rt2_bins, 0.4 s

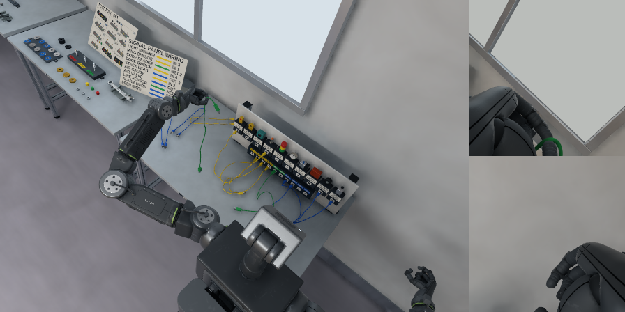R 506 -401 388, 56 79 -26, 82 -58 0, 14, tips 14 21 90, 15 58 92, 5 36 63, -8 34 55, -18 33 50. L 401 525 585, 71 -66 -24, -67 -74 7, 0, tips 15 -31 90, 16 -43 92, 5 -38 52, -8 -36 47, -18 -35 43. Base. Camera -248 -58 1390, 51 33 -79, 67 -73 13

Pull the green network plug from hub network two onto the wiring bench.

0 128 128 128 128 128 128 211 128 128 128 128 128 128 128 128 128 128 128 128 128 128 128 128 128 128 128 128 128 254 128 128 128 128 128 128 128 128 128 128 128 128 128 128 128 128 128 128
